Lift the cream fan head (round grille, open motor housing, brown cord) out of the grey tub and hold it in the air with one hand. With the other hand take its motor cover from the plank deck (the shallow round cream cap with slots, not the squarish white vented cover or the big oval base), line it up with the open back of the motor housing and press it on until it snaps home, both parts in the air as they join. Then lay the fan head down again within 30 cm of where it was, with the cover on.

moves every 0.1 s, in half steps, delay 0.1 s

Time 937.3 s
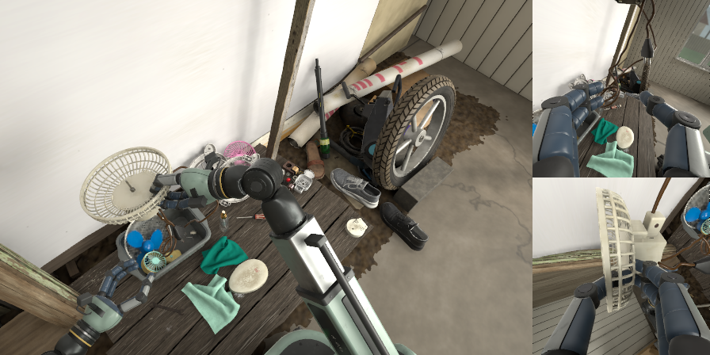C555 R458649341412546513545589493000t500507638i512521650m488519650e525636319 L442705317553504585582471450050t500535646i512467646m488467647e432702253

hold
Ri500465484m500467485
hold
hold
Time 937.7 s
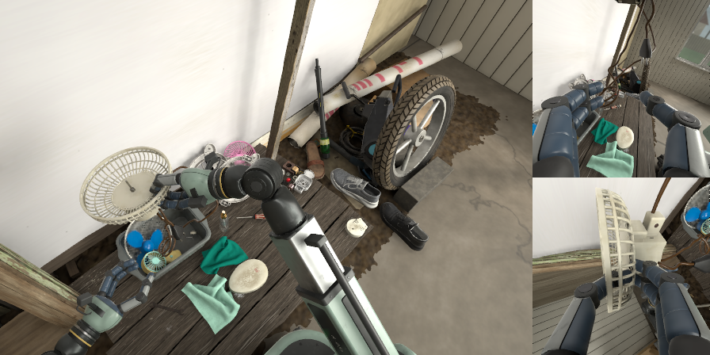C555 R458649341412546513545589493000t500507638i512521650m488519650e525636319 L442705317553504585582471450050t500535646i512467646m488467647e432702253

hold
hold
hold
L507490504t500495500i500505500m500505500
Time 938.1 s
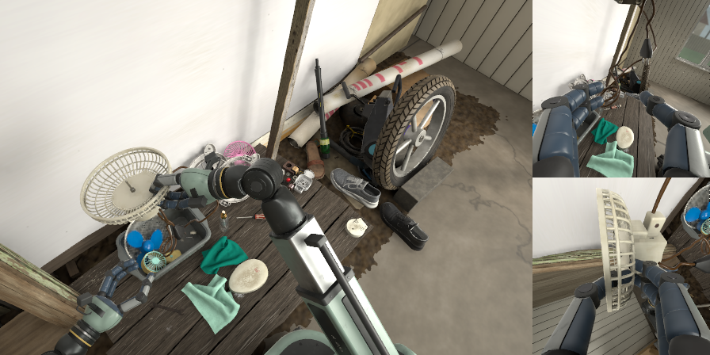C555 R458649341412546513545589493000t500507638i512521650m488519650e525636319 L442705317553504585582471450050t500535646i512467646m488467647e432702253

L515480507499500498500
L529464515495500497500t500499500i500501500m500501500
L538452521493502494500t500490498i500507499m500508499
L547444527491502494500t500498500i500501500m500502500
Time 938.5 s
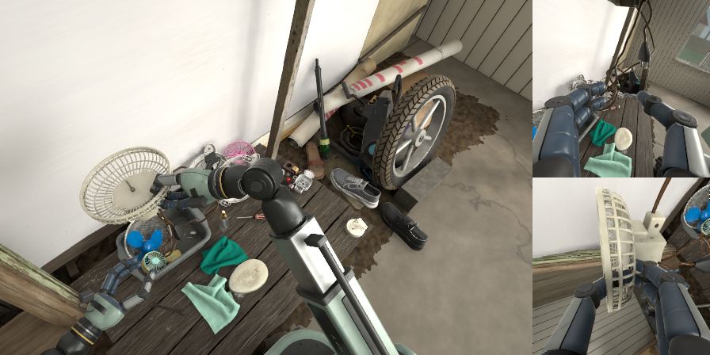C555 R458649341412546513545589493000t500508638i512521650m488519650e525636319 L446701319553505585581469451043t500531646i512471646m488471647e435698255

L551440530491502494500t500491498i500507499m500508498
L551442530491502494500t500503500i500498500m500498500
L546448531493500494500
L540464530i500497501
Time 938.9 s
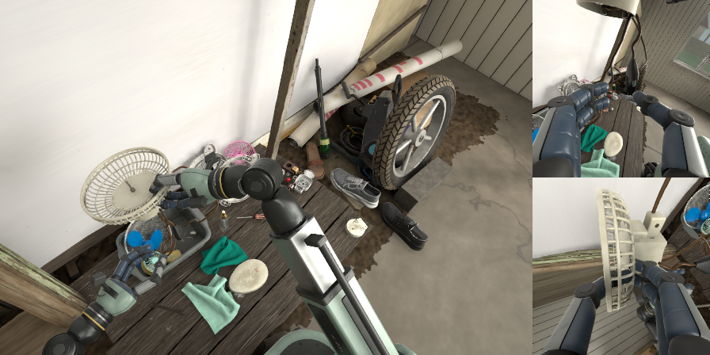C555 R458649341412546513545589493000t500507638i512521650m488519650e525636319 L454691325554507584579463452034t500526645i512474646m488475646e442688259

L534478530499500498500t500502501
L528490531
L521496532
L520500529
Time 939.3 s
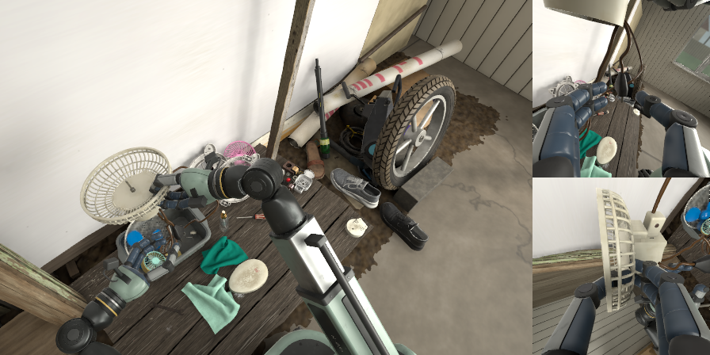C555 R458649341412546513545589493000t500507638i512521650m488519650e525636319 L460687330554508584579461452040t500529645i512472647m488473646e446686264

L518500527
L515500522
L511500515
hold
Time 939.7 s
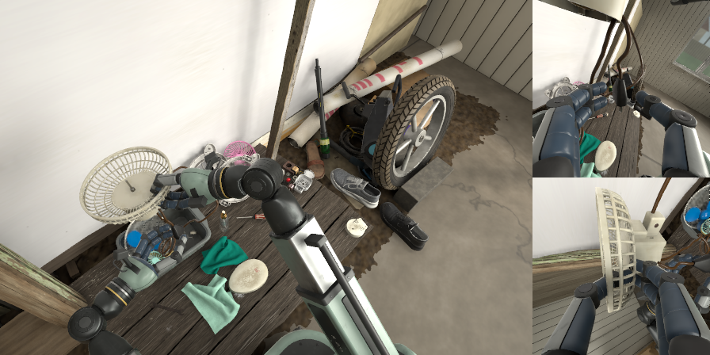C555 R458649341412546513545589493000t500508638i512521650m488519650e525636319 L463688335555508583579461452040t500529646i512472647m488473646e448687267

L503498503
hold
hold
L500498500
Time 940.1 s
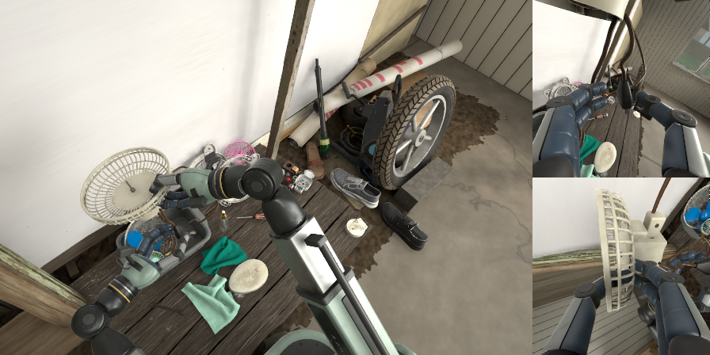C555 R458649341412546513545589493000t500507638i512521650m488519650e525636319 L464688336554508584579461452040t500529646i512472647m488473646e449687268

hold
hold
hold
hold
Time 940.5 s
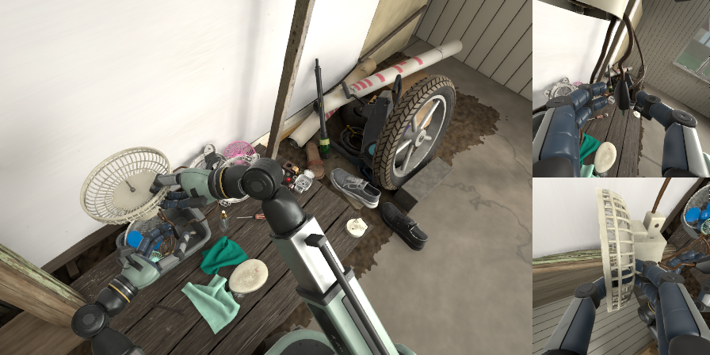C555 R458649341412546513545589493000t500507638i512521650m488519650e525636319 L464688336554508584579461452040t500529646i512472647m488473646e449687268

hold
hold
hold
L500500502t500495500i500505500m500505500
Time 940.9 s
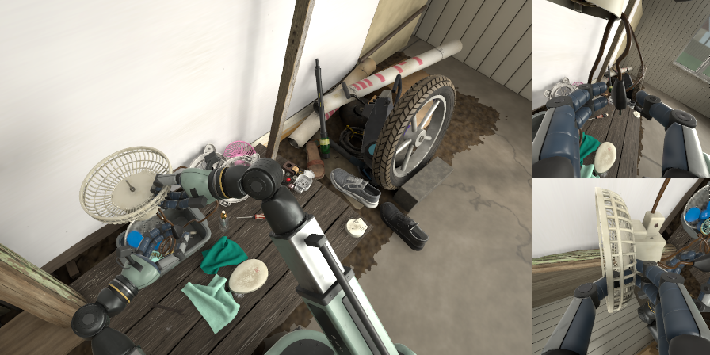C555 R458649341412546513545589493000t500507638i512521650m488519650e525636319 L464688336554508584579461452040t500529646i512472647m488473646e449687268

L499502504
Lt500495500i500505500
Lt500495500i500505500m500505500
Lt500495500i500505500
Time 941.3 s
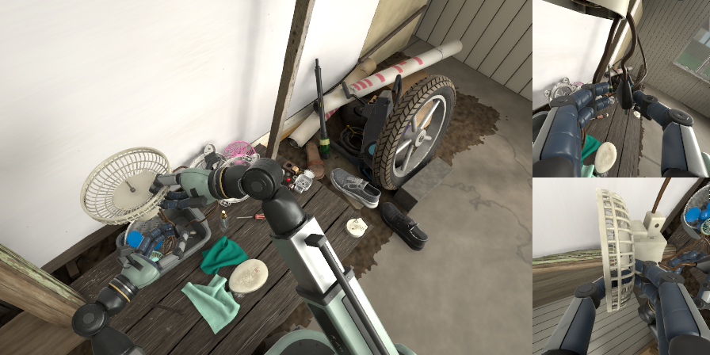C555 R458649341412546513545589493000t500507638i512521650m488519650e525636319 L464688336554508584579461452029t500524646i512477647m488477646e448687268

Lt500495500i500505500m500504500
Lt500495500i500505500m500505500
Lt500495500i500505500
Lt500495500i500506500m500505500
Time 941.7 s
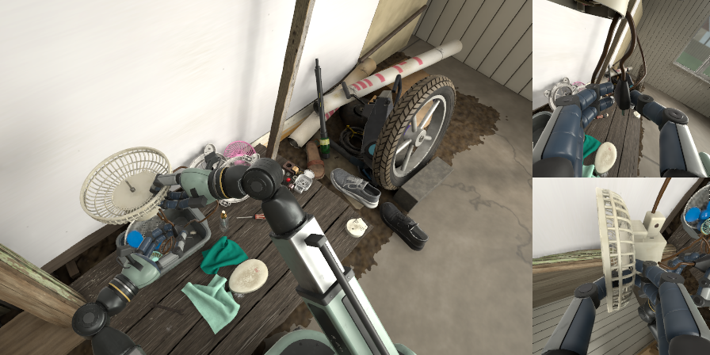C555 R458649341412546513545589493000t500508638i512521650m488519650e525636319 L464688336554508584579461452018t500518646i512483647m488483646e448687268

Lt500495500i500506500m500505500
Lt500499500i500503500m500505500
Lt500487494i500510495m500509496
Lt500474485i500520490m500519491
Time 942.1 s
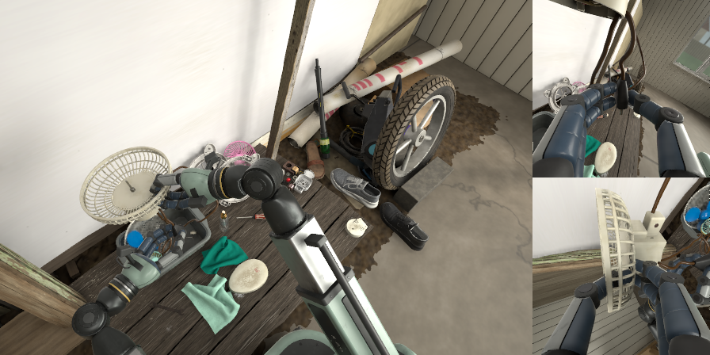C555 R458649341412546513545589493000t500507638i512521650m488519650e525636319 L464688336554508584579461452012t500516646i512486647m488486647e448687268

Lt500465477i500527485m500527485
hold
Lt500468479i500527485m500528485
Lt500469480
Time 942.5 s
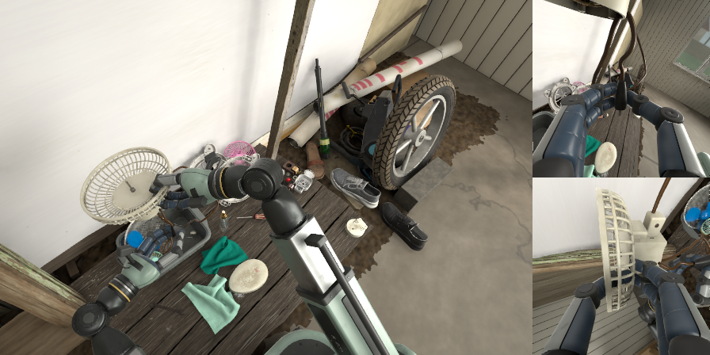C555 R458649341412546513545589493000t500507638i512521650m488519650e525636319 L464688336554508584579461452008t500512644i512488646m488486646e448687268

Lt500469481
L502496499499502494500
L507494497501502488500
L511492496503504478500
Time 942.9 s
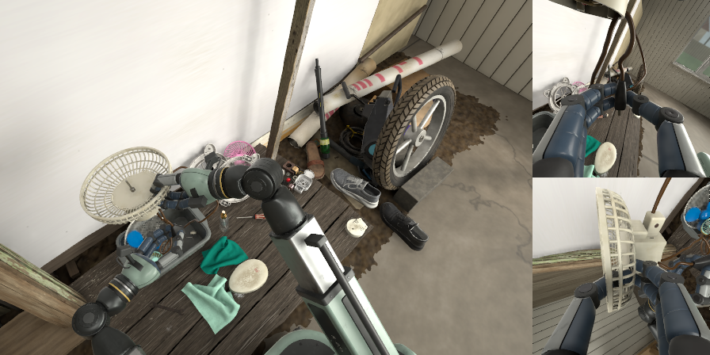C555 R458649341412546513545589493000t500508638i512521650m488519650e525636319 L464688336555507583578460452008t500512644i512488646m488486646e448688268

L513490497505504468500
L515490495505506460500
L517488496506506458500
L520486494508508457500
